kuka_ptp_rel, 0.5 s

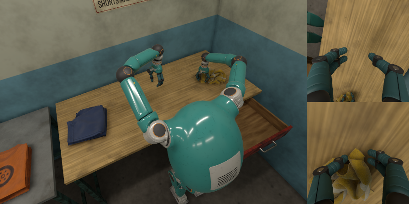R joints 91 75 -90 71 103 -70 -17, 552 -449 833, 0 -1 -100, 87 50 -1, 46, tips 0 -32 145, 12 31 146, -12 31 146. L joints 137 39 -98 81 -58 93 81, 476 35 1078, -4 16 -99, 96 28 0, 51, tips 0 34 145, 12 -33 146, -12 -34 147. Torso joints 441. Base. Camera -370 388 1871, 63 -24 -73, -43 -90 -8

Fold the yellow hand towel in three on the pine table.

R: PTP_REL {A1 -1.32, A2 -0.89, A3 0.11, A4 -0.85, A5 -0.24, A6 1.18, A7 -0.23}
R: GRIP(45.5)
R: SET_thumb({thumb_x 0.0, thumb_y 2.7, thumb_z 0.0})
R: SET_index({index_x 0.0, index_y -2.3, index_z -0.1})
R: SET_middle({middle_x 0.0, middle_y -2.2, middle_z 0.0})
L: PTP_REL {A1 0.02, A2 -0.05, A3 0.01, A4 -0.10, A5 0.00, A6 0.05, A7 -0.03}
